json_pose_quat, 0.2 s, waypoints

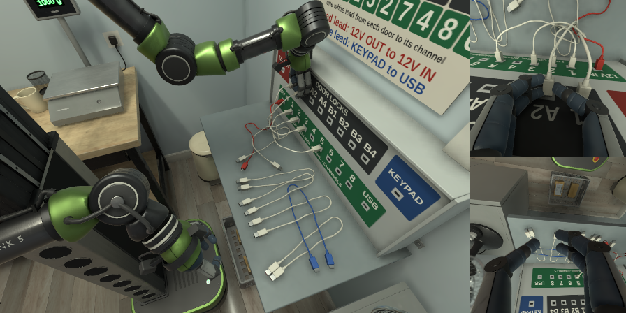R 243 -261 167, 36 8 -93, -21 98 0, 23, tips 0 -21 146, 12 20 147, -12 20 147. L 650 132 212, 14 -10 -98, 5 99 -10, 9, tips 0 14 143, 12 -13 146, -12 -12 146. Base. Camera 267 -428 657, 16 62 -76, 95 -31 -5
{"right": {"position": [0.243, -0.261, 0.167], "rotation": [0.189, -0.103, 0.976, 0.019], "gripper": 0.023, "thumb": [0.000, -0.021, 0.146], "index": [0.012, 0.020, 0.147], "middle": [-0.012, 0.020, 0.147]}, "left": {"position": [0.650, 0.132, 0.212], "rotation": [0.072, 0.021, 0.996, -0.050], "gripper": 0.009, "thumb": [0.000, 0.014, 0.143], "index": [0.012, -0.013, 0.146], "middle": [-0.012, -0.012, 0.146]}, "base": [0.000, 0.000, 0.000]}

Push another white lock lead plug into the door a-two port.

{"right": {"position": [0.247, -0.261, 0.166], "rotation": [0.187, -0.103, 0.977, 0.019]}, "left": {"position": [0.653, 0.132, 0.213], "rotation": [0.071, 0.021, 0.996, -0.050], "gripper": 0.000, "thumb": [0.000, -0.012, 0.129], "index": [0.012, 0.009, 0.136], "middle": [-0.012, 0.010, 0.135]}}
